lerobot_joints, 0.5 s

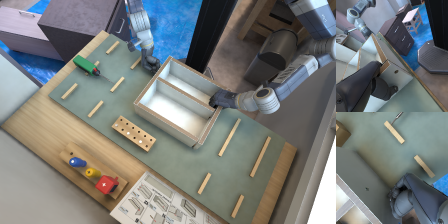R joints 62 42 -104 101 51 -65 125, 406 -43 70, 2 86 -50, 24 -49 -84, 0, tips 21 44 81, 17 48 125, 6 44 75, -10 40 66, -22 39 60. L joints 72 62 -101 85 100 -70 -92, 406 260 70, 9 -1 -100, 14 99 1, 9, tips 16 -31 124, 21 -56 125, 5 -55 124, -12 -53 121, -27 -53 108. Torso joints 682. Base. Camera 830 186 840, -34 -12 -93, -51 86 7
{"right_j1.pos": 62.3, "right_j2.pos": 42.3, "right_j3.pos": -104.1, "right_j4.pos": 101.2, "right_j5.pos": 51.2, "right_j6.pos": -65.4, "right_j7.pos": 124.9, "right_grip.pos": 0, "right_thumb_x.pos": 21.3, "right_thumb_y.pos": 44.0, "right_thumb_z.pos": 80.6, "right_index_x.pos": 17.1, "right_index_y.pos": 48.4, "right_index_z.pos": 124.7, "right_middle_x.pos": 6.0, "right_middle_y.pos": 43.6, "right_middle_z.pos": 74.5, "right_ring_x.pos": -10.0, "right_ring_y.pos": 40.0, "right_ring_z.pos": 66.5, "right_little_x.pos": -22.5, "right_little_y.pos": 38.8, "right_little_z.pos": 59.7, "left_j1.pos": 72.2, "left_j2.pos": 62.2, "left_j3.pos": -101.1, "left_j4.pos": 84.7, "left_j5.pos": 99.9, "left_j6.pos": -69.8, "left_j7.pos": -92.2, "left_grip.pos": 9, "left_thumb_x.pos": 15.6, "left_thumb_y.pos": -31.1, "left_thumb_z.pos": 124.2, "left_index_x.pos": 21.0, "left_index_y.pos": -55.8, "left_index_z.pos": 125.0, "left_middle_x.pos": 4.8, "left_middle_y.pos": -54.6, "left_middle_z.pos": 124.2, "left_ring_x.pos": -12.0, "left_ring_y.pos": -53.2, "left_ring_z.pos": 120.8, "left_little_x.pos": -26.9, "left_little_y.pos": -52.6, "left_little_z.pos": 108.2, "t1.pos": 681.7, "forward.pos": 0.0, "left.pos": 0.0, "turn_left.pos": 0.0}

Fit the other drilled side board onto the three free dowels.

{"right_j1.pos": 60.3, "right_j2.pos": 41.1, "right_j3.pos": -103.8, "right_j4.pos": 101.5, "right_j5.pos": 49.7, "right_j6.pos": -65.9, "right_j7.pos": 127.1, "right_grip.pos": 0, "right_thumb_x.pos": 21.2, "right_thumb_y.pos": 43.9, "right_thumb_z.pos": 80.5, "right_index_x.pos": 17.1, "right_index_y.pos": 47.7, "right_index_z.pos": 124.8, "right_middle_x.pos": 5.7, "right_middle_y.pos": 43.8, "right_middle_z.pos": 74.7, "right_ring_x.pos": -10.0, "right_ring_y.pos": 40.0, "right_ring_z.pos": 66.4, "right_little_x.pos": -22.4, "right_little_y.pos": 38.8, "right_little_z.pos": 59.6, "left_j1.pos": 70.7, "left_j2.pos": 61.2, "left_j3.pos": -101.6, "left_j4.pos": 87.4, "left_j5.pos": 98.3, "left_j6.pos": -68.2, "left_j7.pos": -88.5, "left_grip.pos": 0, "left_thumb_x.pos": 22.3, "left_thumb_y.pos": -78.3, "left_thumb_z.pos": 96.4, "left_index_x.pos": 19.5, "left_index_y.pos": -31.0, "left_index_z.pos": 112.0, "left_middle_x.pos": 4.8, "left_middle_y.pos": -44.1, "left_middle_z.pos": 118.6, "left_ring_x.pos": -11.9, "left_ring_y.pos": -48.0, "left_ring_z.pos": 119.4, "left_little_x.pos": -27.2, "left_little_y.pos": -52.9, "left_little_z.pos": 108.0, "t1.pos": 681.5, "forward.pos": 0.0, "left.pos": 0.0, "turn_left.pos": 0.0}
